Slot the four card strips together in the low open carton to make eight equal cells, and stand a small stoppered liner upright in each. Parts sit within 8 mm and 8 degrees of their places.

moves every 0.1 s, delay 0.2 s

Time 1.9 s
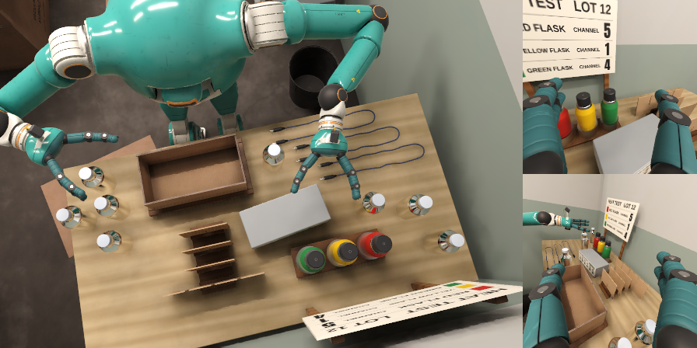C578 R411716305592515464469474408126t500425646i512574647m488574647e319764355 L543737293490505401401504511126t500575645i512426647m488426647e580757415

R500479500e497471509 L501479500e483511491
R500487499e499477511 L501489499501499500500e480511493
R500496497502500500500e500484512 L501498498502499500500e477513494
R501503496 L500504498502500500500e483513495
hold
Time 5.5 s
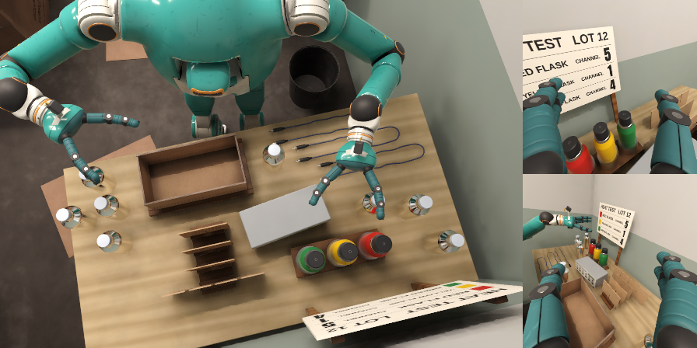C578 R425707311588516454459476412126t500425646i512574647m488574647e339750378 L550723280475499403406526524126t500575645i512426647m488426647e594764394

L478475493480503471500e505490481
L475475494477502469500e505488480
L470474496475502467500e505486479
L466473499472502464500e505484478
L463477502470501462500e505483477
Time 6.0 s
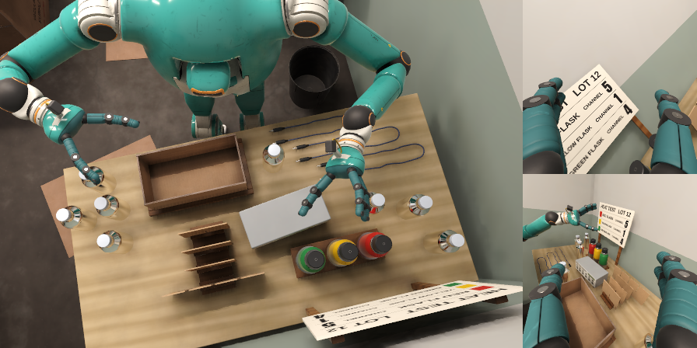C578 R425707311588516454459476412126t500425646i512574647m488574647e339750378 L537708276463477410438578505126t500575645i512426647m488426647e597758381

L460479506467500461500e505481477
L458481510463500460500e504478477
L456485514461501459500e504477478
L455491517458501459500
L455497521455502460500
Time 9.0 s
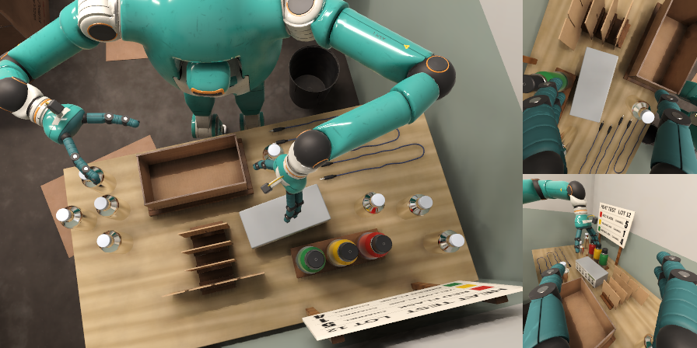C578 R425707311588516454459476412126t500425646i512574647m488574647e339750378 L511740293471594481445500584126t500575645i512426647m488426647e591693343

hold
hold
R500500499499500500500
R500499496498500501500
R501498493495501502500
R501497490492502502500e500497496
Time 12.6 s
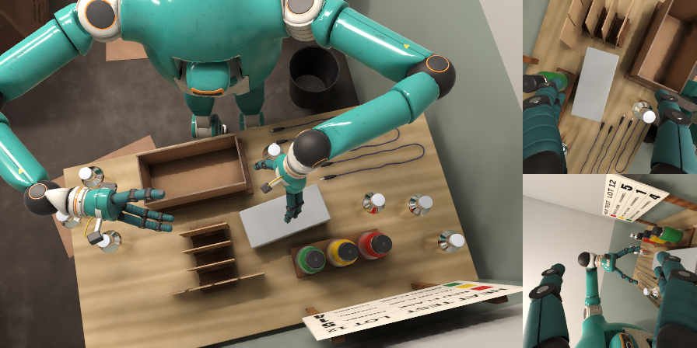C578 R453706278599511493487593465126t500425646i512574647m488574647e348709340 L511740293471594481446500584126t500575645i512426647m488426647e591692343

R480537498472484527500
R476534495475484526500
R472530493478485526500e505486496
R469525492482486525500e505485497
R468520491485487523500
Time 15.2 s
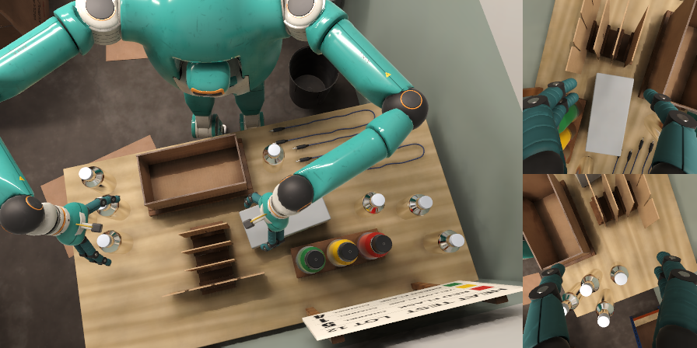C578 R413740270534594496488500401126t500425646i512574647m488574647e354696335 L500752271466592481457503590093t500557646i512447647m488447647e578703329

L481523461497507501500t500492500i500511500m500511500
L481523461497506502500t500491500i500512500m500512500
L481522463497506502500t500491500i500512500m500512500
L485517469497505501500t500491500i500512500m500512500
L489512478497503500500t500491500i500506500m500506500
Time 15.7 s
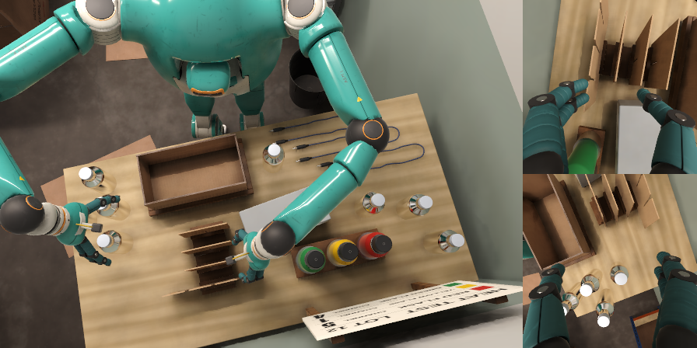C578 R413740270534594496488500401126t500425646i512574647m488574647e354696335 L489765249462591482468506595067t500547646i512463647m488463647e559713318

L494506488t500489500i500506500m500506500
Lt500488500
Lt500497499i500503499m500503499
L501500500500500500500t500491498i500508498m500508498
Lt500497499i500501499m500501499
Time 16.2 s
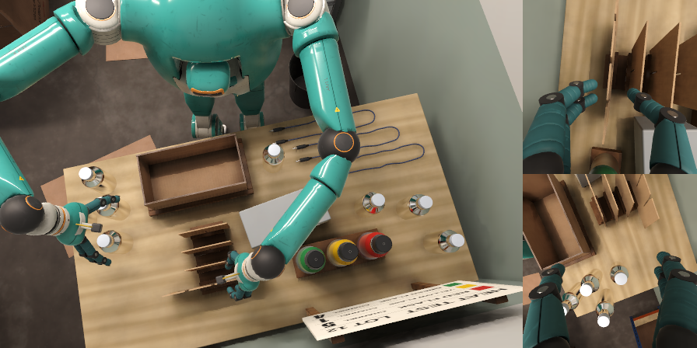C578 R413740270534594496488500401126t500425646i512574647m488574647e354696335 L484770239460590481473509596040t500532646i512475647m488475647e547717314

Lt500491498i500504499m500504499
Lt500499501i500496501m500496501
Li500497501m500497501
L500501500t500499501i500502501m500502501
L498504497t500496500
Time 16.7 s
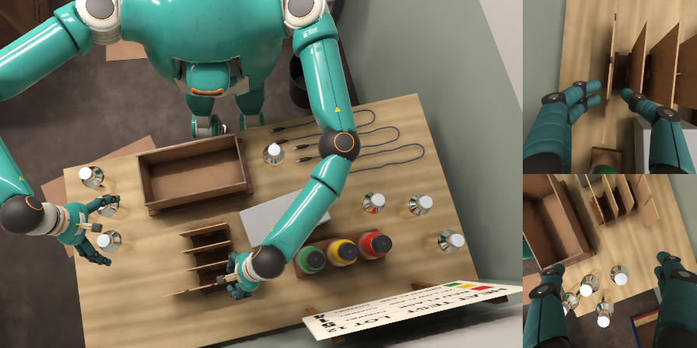C578 R413740270534594496488500401126t500425646i512574647m488574647e354696335 L484770239460590481473509596027t500524644i512479646m488479646e547717314

L496509495t500495500i500505500m500505500
L496512495500501500500t500495500i500505500m500505500
L498514497t500495500i500505500m500505500
R500500500 L499513498t500495500i500505500m500505500
L499512499t500495500i500505500m500505500
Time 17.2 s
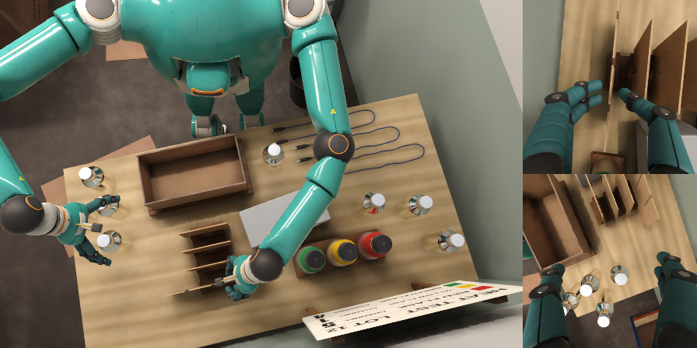C578 R413740270534594496488500401126t500425646i512574647m488574647e354696335 L483774238460590481474509596021t500520645i512482647m488482647e544719314

L500508500t500495500i500505500m500505500
L500505500t500495500i500505500m500505500
L500502500t500495500i500505500m500505500
Lt500495500i500505500m500505500
Lt500495500i500505500m500505500
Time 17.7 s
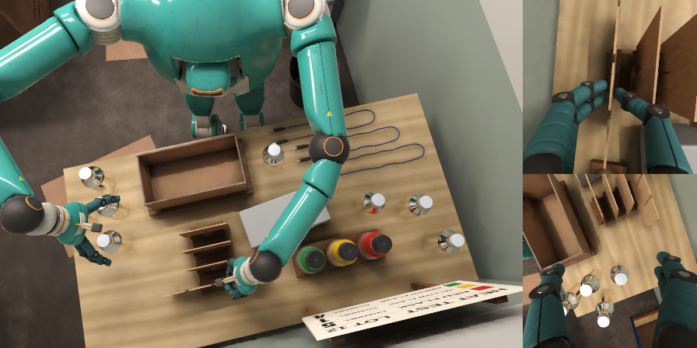C578 R413740270534594496488500401126t500425646i512574647m488574647e354696335 L483779237460590481474509596007t500513645i512489647m488489647e542722314

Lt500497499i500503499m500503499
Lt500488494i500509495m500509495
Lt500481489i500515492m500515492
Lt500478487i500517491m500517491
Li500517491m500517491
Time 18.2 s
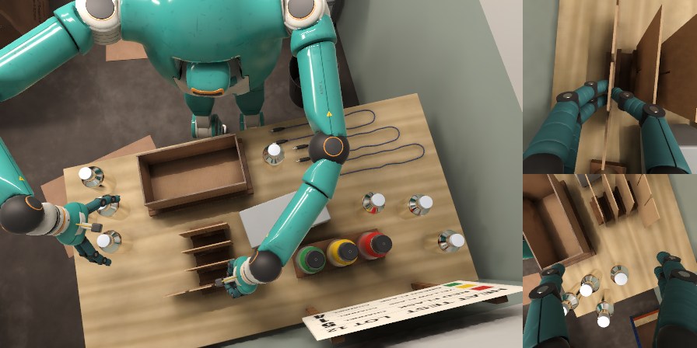C578 R413740270534594496488500401126t500425646i512574647m488574647e354696335 L483779237460590481474509596000t500508645i512493646m488493646e542722314

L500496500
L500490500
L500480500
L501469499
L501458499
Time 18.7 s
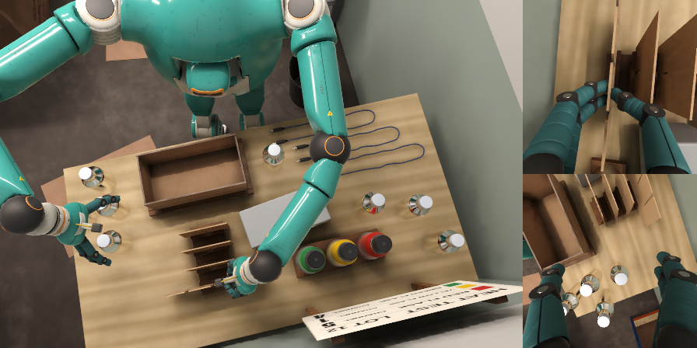C578 R413740270534594496488500401126t500425646i512574647m488574647e354696335 L482776237460590481474509596000t500507645i512493646m488494646e542721314

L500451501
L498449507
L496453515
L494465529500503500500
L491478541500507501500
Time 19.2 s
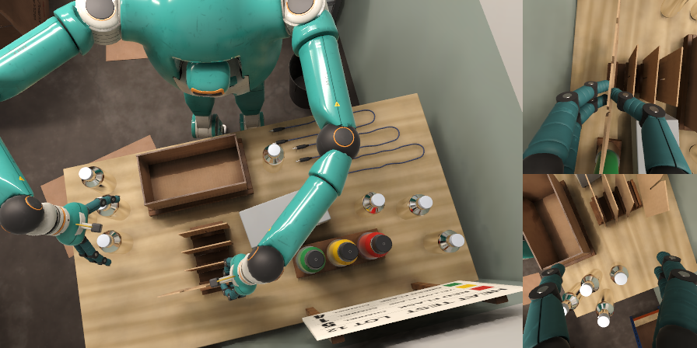C578 R413740270534594496488500401126t500425646i512574647m488574647e354696335 L482751240460590481474509596000t500507644i512493646m488494646e545709313

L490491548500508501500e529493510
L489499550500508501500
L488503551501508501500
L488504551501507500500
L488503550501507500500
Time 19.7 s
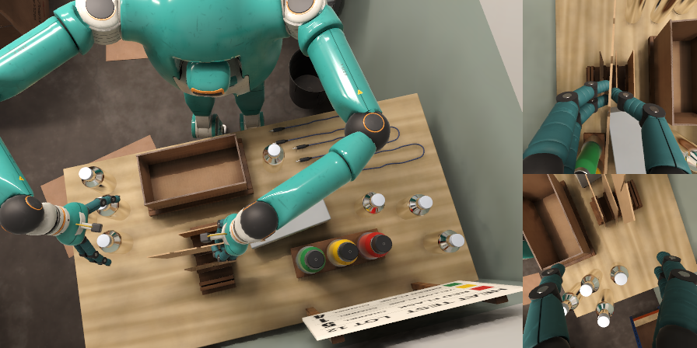C578 R413740270534594496488500401126t500425646i512574647m488574647e354696335 L477744264457589485486510599000t500508645i512493646m488494646e559703318

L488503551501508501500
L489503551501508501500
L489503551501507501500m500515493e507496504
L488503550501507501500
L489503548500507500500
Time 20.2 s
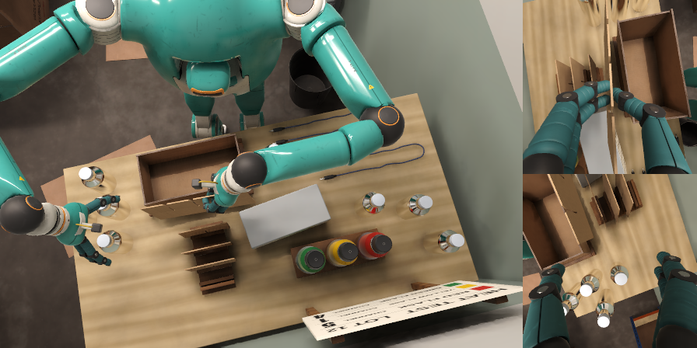C578 R413740270534594496488500401126t500425646i512574647m488574647e354696335 L471746293455589491499509600000t500508645i512494646m488494645e567703322

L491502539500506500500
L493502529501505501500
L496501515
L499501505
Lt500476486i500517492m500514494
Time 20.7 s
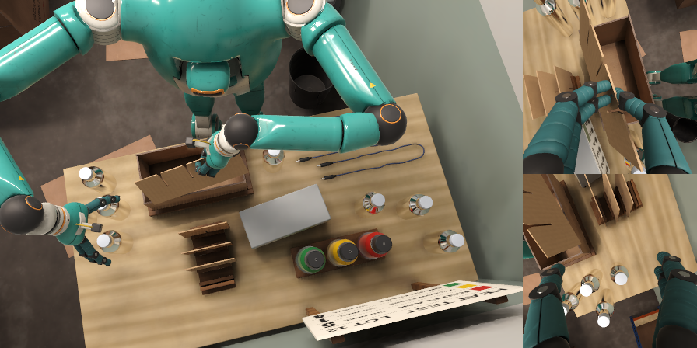C578 R413740270534594496488500401126t500425646i512574647m488574647e354696335 L466748314454589495509510599000t500510646i512493646m488495645e568702322

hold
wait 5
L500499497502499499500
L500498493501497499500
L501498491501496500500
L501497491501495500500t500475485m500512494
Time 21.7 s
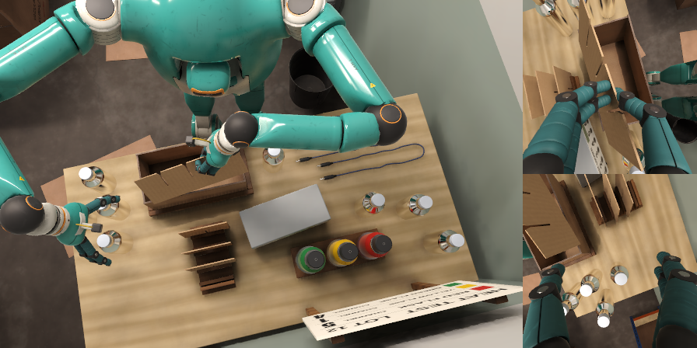C578 R413740270534594496488500401126t500425646i512574647m488574647e354696335 L466747313454589494507510599000t500510646i512493646m488495645e568702322

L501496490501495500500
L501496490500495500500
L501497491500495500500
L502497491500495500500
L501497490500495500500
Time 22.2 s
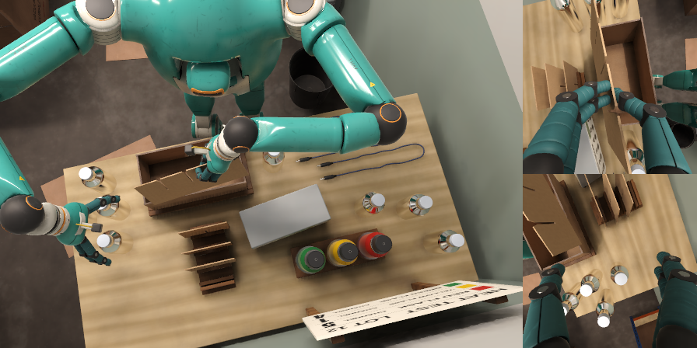C578 R413740270534594496488500401126t500425646i512574647m488574647e354696335 L467746308455589491497509600000t500509645i512494646m488495645e567701322

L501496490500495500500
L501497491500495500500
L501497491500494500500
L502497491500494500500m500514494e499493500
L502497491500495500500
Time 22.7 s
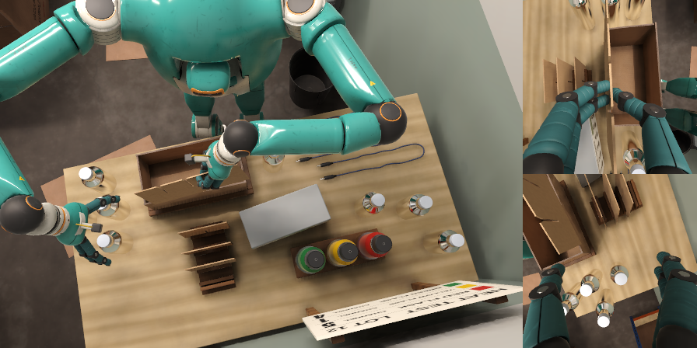C578 R413740270534594496488500401126t500425646i512574647m488574647e354696335 L467744303456589486488509599000t500508645i512494646m488494646e567700322

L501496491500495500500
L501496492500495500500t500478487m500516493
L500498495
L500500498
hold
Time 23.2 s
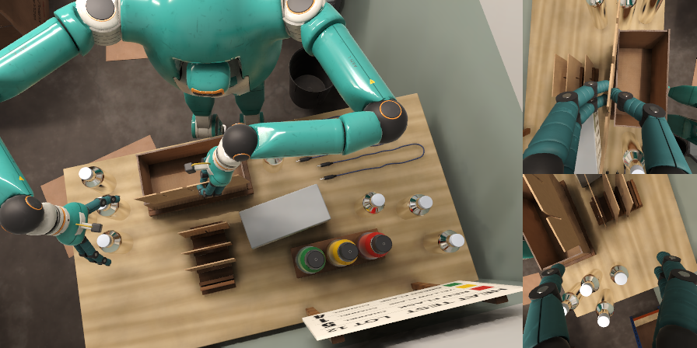C578 R413740270534594496488500401126t500425646i512574647m488574647e354696335 L468742298458589482477509597000t500507644i512493646m488493646e566697322

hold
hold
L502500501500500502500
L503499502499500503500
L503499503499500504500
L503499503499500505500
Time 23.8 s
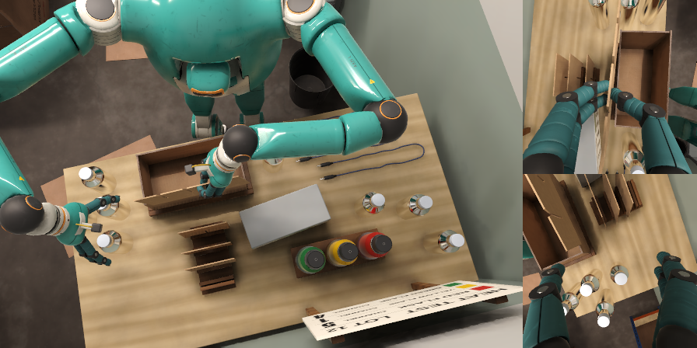C578 R413740270534594496488500401126t500425646i512574647m488574647e354696335 L468742297457588482477509597000t500507644i512493646m488493646e567698322

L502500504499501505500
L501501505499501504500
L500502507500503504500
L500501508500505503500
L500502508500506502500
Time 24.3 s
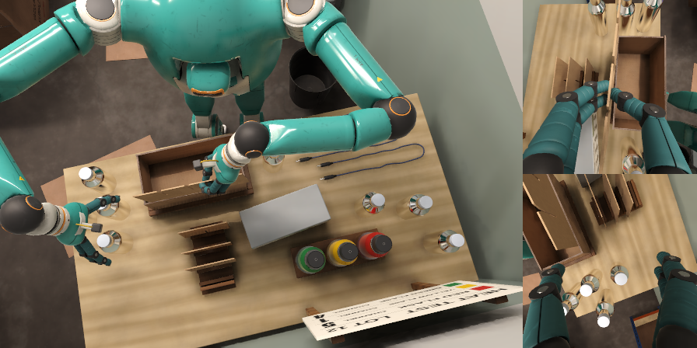C578 R413740270534594496488500401126t500425646i512574647m488574647e354696335 L470742299450584480477509597000t500507644i512493646m488493646e572700325

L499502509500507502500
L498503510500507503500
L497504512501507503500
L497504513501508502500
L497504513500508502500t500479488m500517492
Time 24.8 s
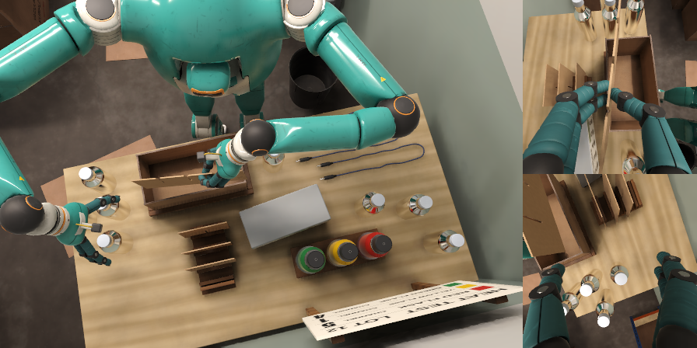C578 R413740270534594496488500401126t500425646i512574647m488574647e354696335 L469743304443581486488508599000t500507644i512493646m488493646e575703327

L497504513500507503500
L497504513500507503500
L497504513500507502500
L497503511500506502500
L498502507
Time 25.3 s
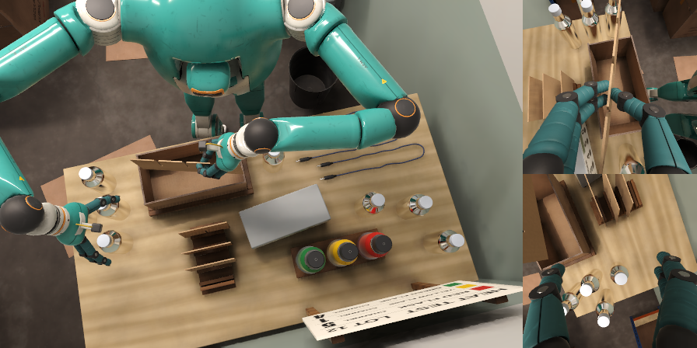C578 R413740270534594496488500401126t500425646i512574647m488574647e354696335 L467745313438578496503507600000t500507644i512493646m488493646e577707327

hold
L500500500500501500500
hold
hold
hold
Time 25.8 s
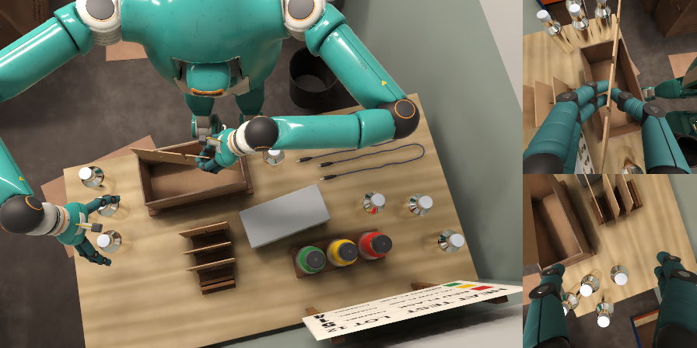C578 R413740270534594496488500401126t500425646i512574647m488574647e354696335 L467746315437577499507508599000t500507644i512493646m488493646e577708327

R512506501500499500500t500508500i500492500m500492500 L498507498500501500500
R524513502499497500500t500512500i500488500m500488500 L496515496499502500500
R534518502498495501500t500511500i500489500m500489500 L497519496
R540520503498494501500t500509499i500490499m500490499e517505485 L500521499
R543522504498494501500t500507500i500489500m500489500 L500526502500497500500
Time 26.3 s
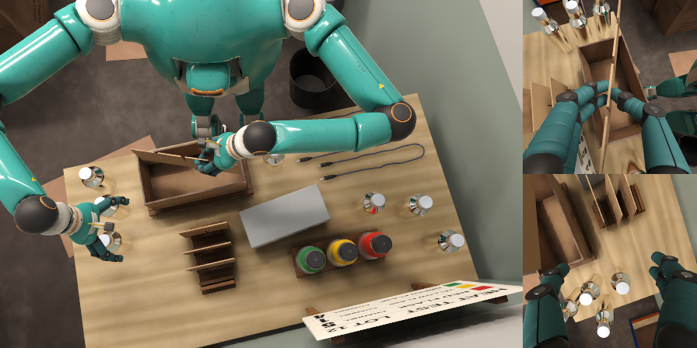C578 R420744271534594496491499400112t500434646i512564647m488564647e355697333 L465750314437578500509508599000t500507644i512493646m488493646e576711327

R543521504498494501500t500506500i500489500m500489500 L500531503500494500500
R543524504498494501500t500506500i500488500m500488500 L500538505500492500500
R543521503497494501500t500507500i500489500m500489500 L500539505499490500500e501523503
R543521503498494501500t500507500i500489500m500489500 L499535506500488501500e499524503
R542522503498494501500t500508500i500488500m500488500 L499526507500487501500
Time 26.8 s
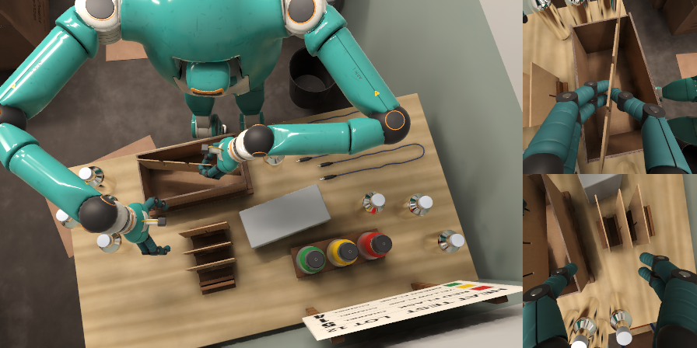C578 R444756272532595496503495400086t500445646i512548647m488548647e367702324 L466768315438578493500508600000t500507644i512493646m488493646e576720328

R542522504498494501500t500509500i500488500m500488500 L499516506500486500500
R540520504498494500500t500509500i500488500m500488500 L498508505499487500500
R532517503498495500500t500509500i500488500m500488500 L498505504499490500500
R523512502498496500500t500510500i500495500m500495500e519503494 L499504502500494500500
R512506500t500512500i500495500m500495500
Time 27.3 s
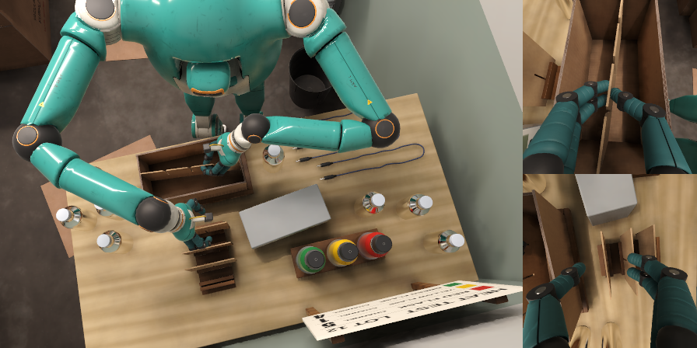C578 R467767274531595497515492401056t500457646i512531647m488531647e383709315 L465779318441578479476509597000t500507644i512493646m488493646e575732329

Rt500512500i500497500m500497500
R500500500t500502499i500497499m500497499
Rt500508498i500491498m500491498
Rt500503499i500498499m500498499 L500500500
R500500500t500510498i500495499m500495499
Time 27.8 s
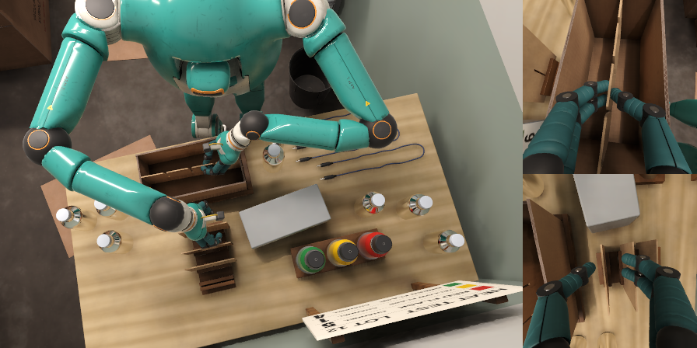C578 R471770274531595496517490402037t500470645i512524646m488524646e388710313 L465780318442578477473508596000t500507644i512493646m488493646e574735330

Rt500501501i500504501m500504501
Rt500500501 Lt500480489m500518491
R500501501t500501501i500498501m500498501
R501506504t500504500
R502511507500499500500
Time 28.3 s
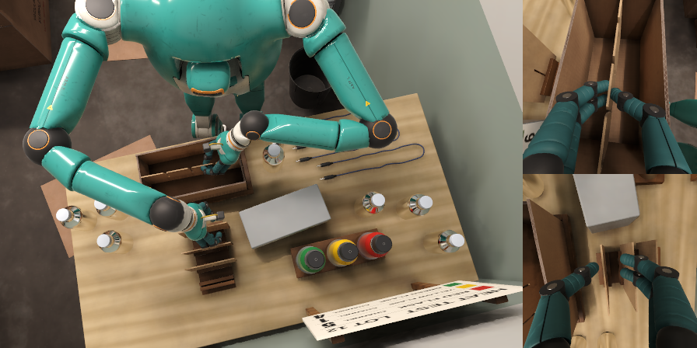C578 R471770274531595496517490402030t500475645i512523646m488523646e388710313 L465780318441578477473508596000t500507644i512493646m488493646e574735330

R502516507t500504500i500495500m500495500
R502519505500499500500t500504500i500495500m500495500
R501518503t500504500i500495500m500495500
R500515501t500504500i500495500m500495500
R500511500t500504500i500495500m500495500
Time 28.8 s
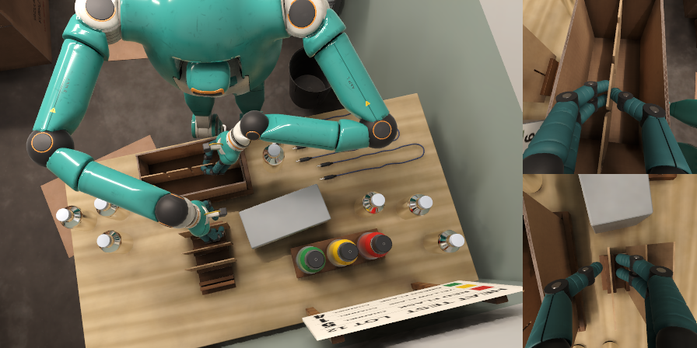C578 R472778277531595497519490402015t500482645i512515647m488515647e388714313 L465780318442578477473508596000t500507644i512493646m488493646e574735330

R500506499t500504500i500495500m500495500
Rt500504500i500495500m500495500
R500501500t500504501i500495500m500495500
Rt500504501i500495500m500499500
Rt500504500i500500499
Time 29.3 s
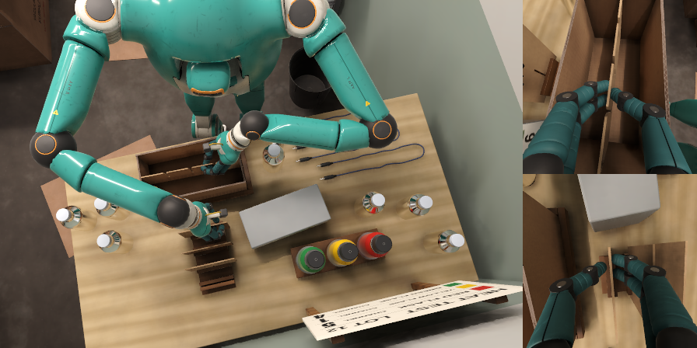C578 R472781277531595496519490402005t500487645i512509647m488510647e388716313 L465780318442578477473508596000t500507644i512493646m488493646e574735330

Rt500506499
Rt500506497i500493497m500493497
Rt500513493i500485494m500486494
Rt500519488i500479490m500480490
R500496501t500520488
R500490501i500481491
R500478501
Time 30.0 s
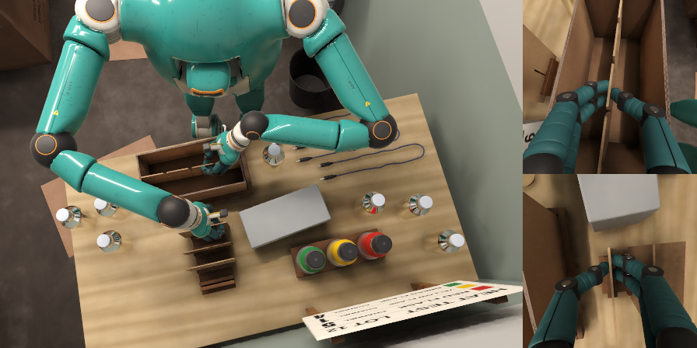C578 R472781277531595496519490402000t500493644i512507646m488508646e389716313 L465780318441578477473508596000t500507644i512493646m488493646e574735330

R501466501
R500458500
R499452500
R495450504
R490454509501501501500
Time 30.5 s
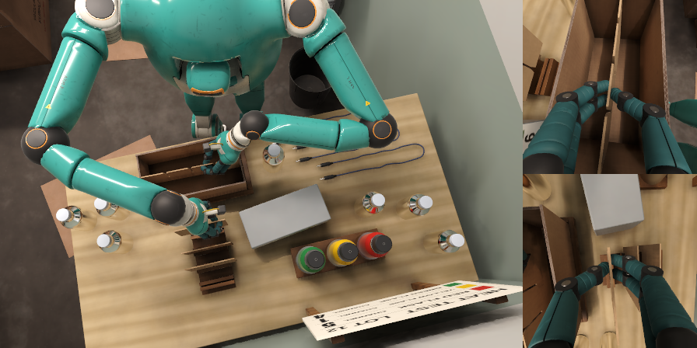C578 R472765277531595496519490402000t500493644i512507646m488507646e388709313 L465780318442578477473508596000t500507644i512493646m488493646e574735330

R488468510501507500500
R489483510500513500500
R489491510500516500500e486486507
R489493509500518500500
R488496511501518500500
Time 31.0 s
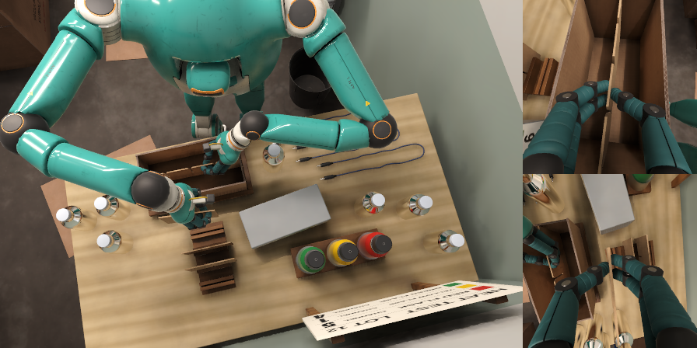C578 R467747282530595492505490401000t500493644i512507646m488507646e382698316 L465780318442578477473508596000t500507644i512493646m488493646e574735330

R487498512501517500500
R486499513500518501500
R485500513500518501500
R484501514500518500500
R484502514500518500500
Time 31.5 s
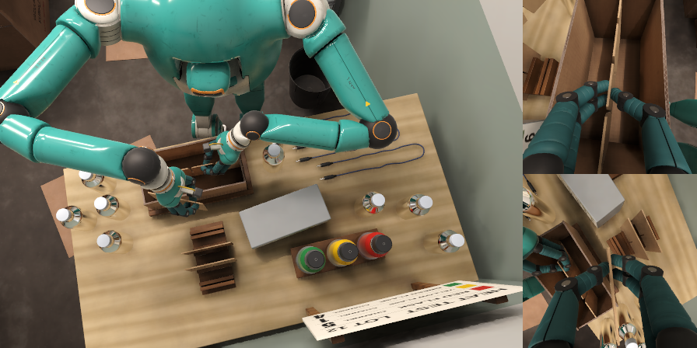C578 R460746289525595483471490405000t500493644i512507646m488507646e375693320 L465780318442578477473508596000t500507644i512493646m488493646e574735330

R484501514500517500500
R484501514501517500500
R484502514501518501500
R485502514501518501500
R485501514500518500500
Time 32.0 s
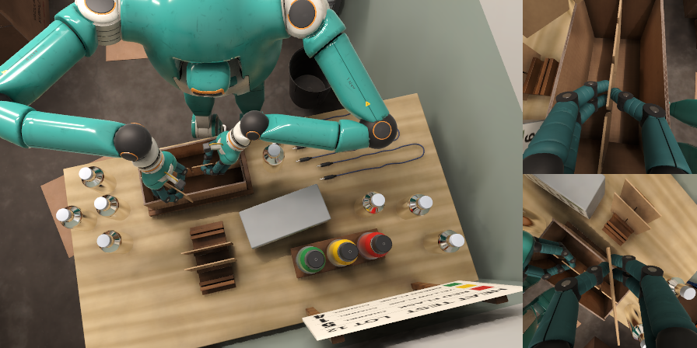C578 R450747297517595475438491422000t500493644i512507646m488507646e367689326 L465780318442578477473508596000t500507644i512493646m488493646e574735330

R485501514500517500500e493492508
R488501511500513500500
R492501507500509501500 Lm500519490
R495502503501505501500
hold
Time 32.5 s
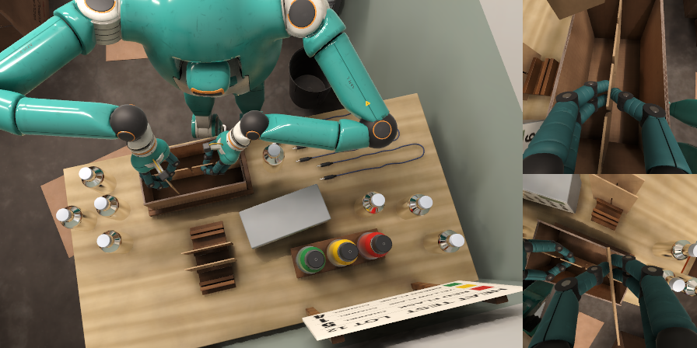C578 R443747303510595471420490440000t500493644i512507646m488507646e364687329 L465780318442578477473508596000t500507644i512493646m488493646e574734330

hold
R500500500500500500500
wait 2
R499506503500501499500 L500499500
R499513506500501498500 L500498500
R499517505 L500498499499499500500
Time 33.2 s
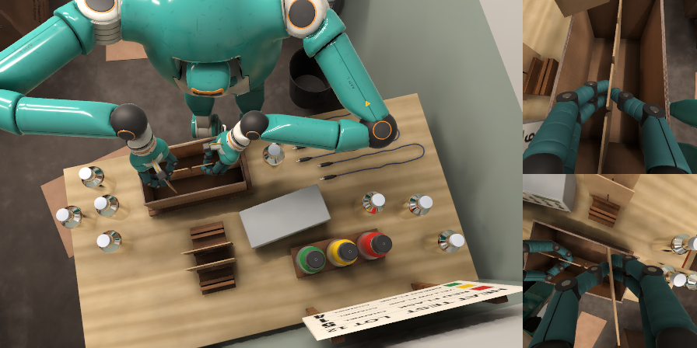C578 R442748304509595472418490443000t500493644i512507646m488507646e363687329 L465780318441578477473508596000t500507644i512493646m488494646e574735330

R499516501500501499500 L500499499498498500500
R499513500501504499500 L500501499
R498510499500507500500 L500502500
R497508498500512500500t500519490m500481491
R496507497500516500500 L500501500
